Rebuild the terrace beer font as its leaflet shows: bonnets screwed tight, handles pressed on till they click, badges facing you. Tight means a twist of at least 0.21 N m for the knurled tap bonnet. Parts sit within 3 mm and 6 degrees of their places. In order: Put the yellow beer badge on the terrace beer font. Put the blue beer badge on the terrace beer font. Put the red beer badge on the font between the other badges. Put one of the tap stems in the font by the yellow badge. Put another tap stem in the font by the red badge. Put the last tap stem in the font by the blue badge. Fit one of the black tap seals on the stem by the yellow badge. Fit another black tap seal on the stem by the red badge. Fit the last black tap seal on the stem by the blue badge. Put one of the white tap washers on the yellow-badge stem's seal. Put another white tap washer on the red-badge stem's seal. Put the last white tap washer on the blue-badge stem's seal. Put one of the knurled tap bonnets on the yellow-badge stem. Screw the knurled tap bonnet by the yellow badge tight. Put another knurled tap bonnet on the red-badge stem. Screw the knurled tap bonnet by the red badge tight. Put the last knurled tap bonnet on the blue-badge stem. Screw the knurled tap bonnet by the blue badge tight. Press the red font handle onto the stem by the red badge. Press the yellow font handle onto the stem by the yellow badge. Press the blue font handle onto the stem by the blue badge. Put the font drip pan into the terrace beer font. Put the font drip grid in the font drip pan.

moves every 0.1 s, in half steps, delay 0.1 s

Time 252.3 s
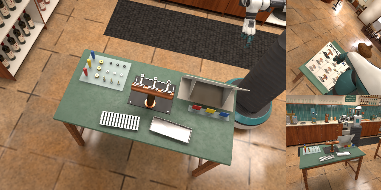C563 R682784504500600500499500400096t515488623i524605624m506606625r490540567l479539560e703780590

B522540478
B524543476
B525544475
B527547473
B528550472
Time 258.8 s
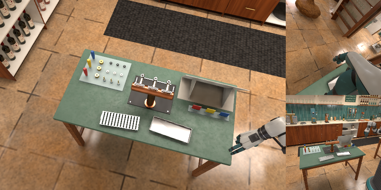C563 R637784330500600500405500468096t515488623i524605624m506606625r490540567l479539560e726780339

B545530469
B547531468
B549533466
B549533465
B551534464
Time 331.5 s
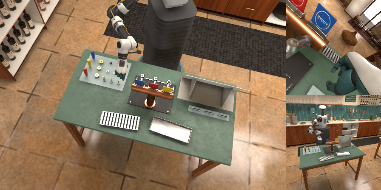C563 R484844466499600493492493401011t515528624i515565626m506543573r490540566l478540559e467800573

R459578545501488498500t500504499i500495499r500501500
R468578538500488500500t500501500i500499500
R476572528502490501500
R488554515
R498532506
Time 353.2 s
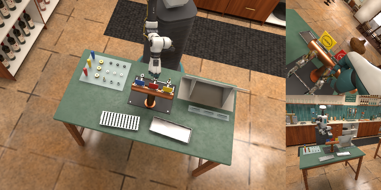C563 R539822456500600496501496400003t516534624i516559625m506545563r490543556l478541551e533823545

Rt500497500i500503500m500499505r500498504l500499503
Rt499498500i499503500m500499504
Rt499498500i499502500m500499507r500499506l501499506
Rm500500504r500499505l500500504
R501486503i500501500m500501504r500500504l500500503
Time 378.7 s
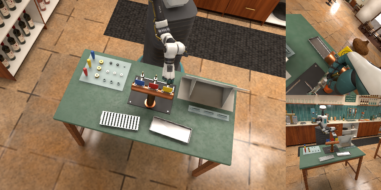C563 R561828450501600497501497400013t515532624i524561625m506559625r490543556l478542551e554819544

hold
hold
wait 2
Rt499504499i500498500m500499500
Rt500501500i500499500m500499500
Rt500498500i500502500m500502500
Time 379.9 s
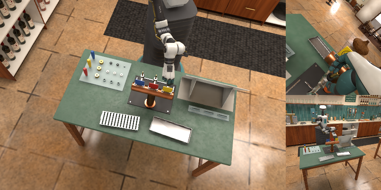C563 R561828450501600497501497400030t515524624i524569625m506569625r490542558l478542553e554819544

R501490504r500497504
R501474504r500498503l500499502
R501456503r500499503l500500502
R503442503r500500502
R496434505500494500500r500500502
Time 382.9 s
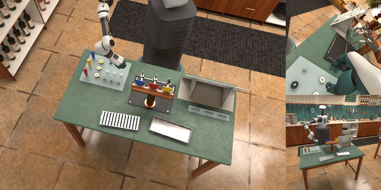C563 R476862502504600500597496476031t515524624i524570625m506570625r490540566l479539560e455769570

R483564579500488500500
R489558570500490500500
R494548553500492500500
R496538530
R501530511
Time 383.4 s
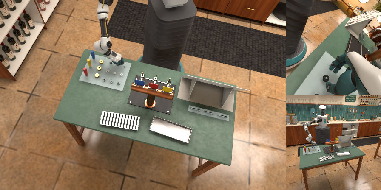C563 R472877517504600499599496484031t515524624i524570625m506570625r490540566l479539560e455776576

R504526501
R504518499
R503508499
hold
hold
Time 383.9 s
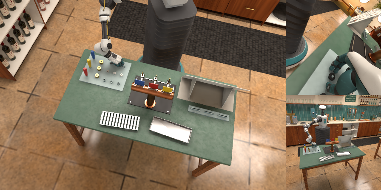C563 R472882517504600500599496484031t515524624i524570625m506570625r490540566l479539560e458784579

hold
Rt500500501
hold
R504498499
R504498499
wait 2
Rt500507499i500496500m500495500
R502500501
Ri500496500
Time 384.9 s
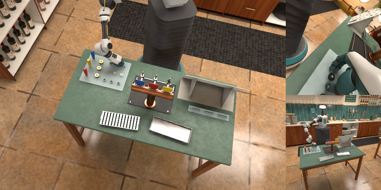C563 R472882517503600500599497483027t515525625i524568625m506568625r490540566l479539560e458784579

Rt500504500i500496500m500495500
Rt500503500i500496500
R504498499t500504500i500496500
Rt500501500i499500500
Rt500506499i500498500m500497499r500500499l500500499
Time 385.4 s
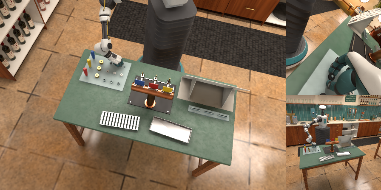C563 R472882517503600500599497484017t515530624i524562625m506562625r490540566l479539560e458785579

R502496501t500509497i499497499m500496498r500500497l500500497
R502482501l501500497
R501466496t500506498m500496499r500500497
R503444478t500504499i500497499m500497499r500500497l501501497
R504428457501504498500
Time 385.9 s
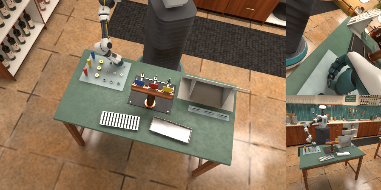C563 R472878516504600500599496484014t515532624i523562625m506561625r490540563l479539557e456777576

R510416440501506498500m500497499r500500497
R516414429501508496500r500501498l500501498
R524412426502508494500
R530414430502508494500
R539416435502510494500t501506499r499501499
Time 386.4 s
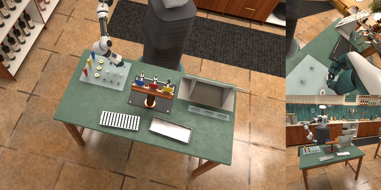C563 R476857499507600500597494478014t515532624i524561625m506560625r491541559l479541553e456770569

R546416435502512494500t501505499l500500499
R551418439499512496500
R556418441499512496500r500501499
R561420445501514498500t500506499
R567422447500518500500
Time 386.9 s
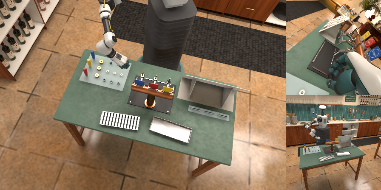C563 R487837484511599501595490469014t516532624i524561625m506560625r490541558l478541553e458775566

R572422451499520502500t500505499
R578424453499520502500
R581428454499520502500
R585432455499522504500
R588436459498524506500
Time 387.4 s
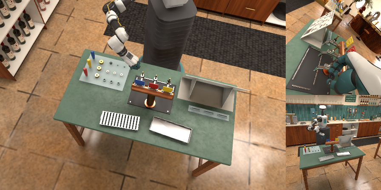C563 R508816469509600499587491452014t516532624i524561625m506560625r490542558l479541552e471791553

R592442460500524506500t500506498
R598452462500526506500t500505498
R602466463500526506500t500506498
R590496472501526504500t500507498i499497499r500501499
R573526479501524503500m500496498l500501499
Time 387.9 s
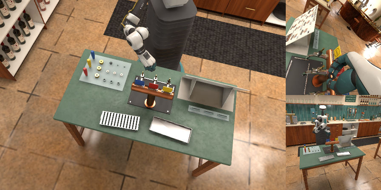C563 R532804459504600498574495433014t516532624i524561625m506560625r490542558l479541552e504807536

R542546489499518502500i499496499r500501498
R518548498499512502500
R504540501499506502500t500506499i500497500m500498500
R501528503t499504499i500498500r500500501
R503514503l500499501
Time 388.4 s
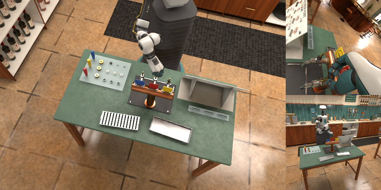C563 R540816456503600498565497424014t516532624i524561625m507560625r490543556l478542551e513814538

Rr500499502
Rt500505499
R501496503
hold
hold
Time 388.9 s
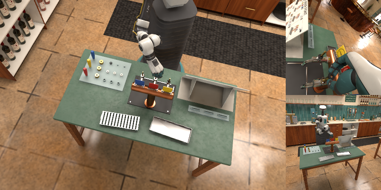C563 R540817456503600498565496424014t515532624i524561625m507560625r490542558l478541552e513814539

hold
R501496504
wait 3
R502498501
R502502501501500498500
R502504501
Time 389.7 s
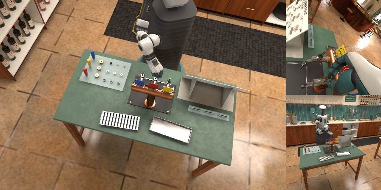C563 R540817456503600498565496424014t515532624i524561625m507560625r490542558l478541552e513814539

R501508503
R501508503t501504499m499497498l501500501
R501508503
R501508503
R501510503
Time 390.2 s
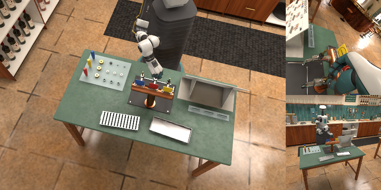C563 R539820456503600498565496424014t516531624i524561625m506560624r490542558l479541553e512815540

R503508503
R503508503
R501508503
R501508503t500505499i499497499m500498500
R501508503
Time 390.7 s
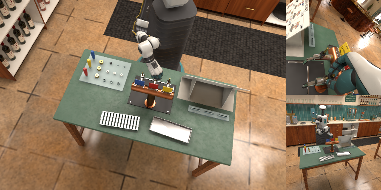C563 R540823456504600498565496424014t516531624i524561625m506560624r490542558l479541553e512817541

R501508503
R501508503
R501508503
R501508503
R501508503
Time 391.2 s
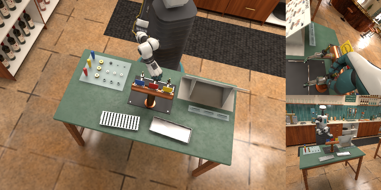C563 R540826456504600498565496424014t516531624i523561625m506560625r490542558l479541553e512818543

R501508503
R501506503
hold
hold
hold
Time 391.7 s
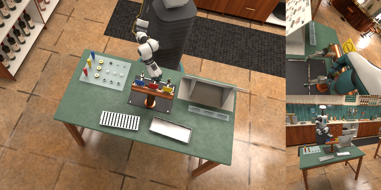C563 R539828456504600498565496424014t516531624i523561625m506560625r490542558l479541553e513818543

Rt499503499i500498499m500499499
Rt501500500i500499500m500499500
Rt500498500i500502500m500502500
Rt500496500i500505500m500505500
Rt500492500i500509500m500510500r500500502l500500502
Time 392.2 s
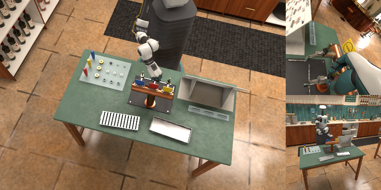C563 R539828456504600498565496424018t516529624i523563625m506561625r490542558l479541553e513818543

Rt499494500i500507500r500499504l500500503
Rr500499505
Rt499500500r500499504l500500503
R503488503r500499503
R503470503r500500502
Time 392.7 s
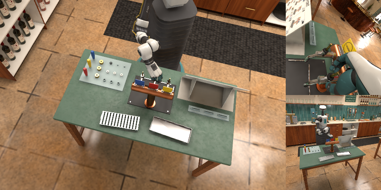C563 R540828456503600498565496424031t515524624i523570625m506570625r490541564l478541557e513818543

R501452503r500500502l500499501
R501440503
R491436507502496501500
R469436515502486501500l501500501
R441450524500478500500l501500501
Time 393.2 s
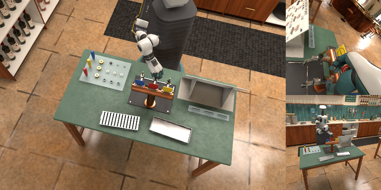C563 R537814457503600499569497427031t515524624i523570625m506570625r490540566l478540558e508812538

R412468533500474500500
R398490539501472503500l500499501
R395508540501470503500
R400520539501472503500
R400530539503474503500
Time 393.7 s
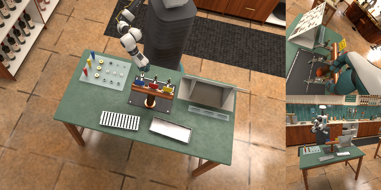C563 R511813466501600500585499447031t515524624i523570625m506570625r490540566l479539560e477796549

R404538539503476503500
R406546539501476503500
R409552543501478503500
R415556545502480501500
R420560547500482500500
